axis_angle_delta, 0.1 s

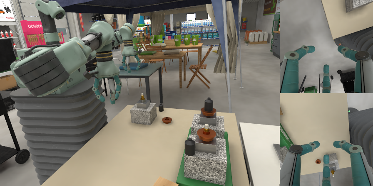R 360 -194 229, 0 0 -100, -56 83 0, 44, tips 0 -30 146, 26 15 146, -26 15 146. L 323 307 234, 0 0 -100, 1 -100 0, 69, tips 0 43 147, 37 -22 147, -37 -21 147. Base. Camera 620 -831 476, -20 92 -33, 98 19 -8

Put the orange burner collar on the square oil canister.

right position: 0.0 0.0 0.0; gripper: 4.4; thumb: 0.0 0.0 0.0; index: 0.0 0.0 0.0; middle: 0.0 0.0 0.0
left position: 1.3 -1.4 -0.5; rotation: 0.00 0.01 1.00 8.5; gripper: 7.0; thumb: 0.0 0.0 0.0; index: 0.1 0.1 0.0; middle: 0.0 0.0 0.0
base: 0.0 0.0 0.0
